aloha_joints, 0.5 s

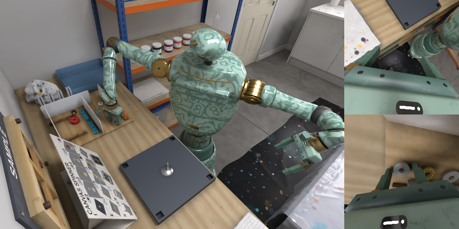R joints 34 105 -61 126 98 -64 52, 281 -464 27, -1 0 -100, -11 -99 0, 56. L joints -24 80 59 110 162 -121 -10, 361 411 274, 15 -54 -83, -96 -27 1, 110. Torso joints 292. Base. Camera 977 171 934, -68 -26 -68, -39 92 4
[-0.427, 1.393, 1.038, 1.927, 2.831, -2.112, -0.181, 1.00, 0.601, 1.834, -1.061, 2.206, 1.702, -1.113, 0.910, 0.51, 0.292, 0.000, 0.000, 0.000]

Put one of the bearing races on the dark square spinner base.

[-0.427, 1.393, 1.038, 1.927, 2.830, -2.111, -0.182, 1.00, 0.599, 1.833, -1.063, 2.207, 1.698, -1.111, 0.912, 0.31, 0.292, 0.000, 0.000, 0.000]
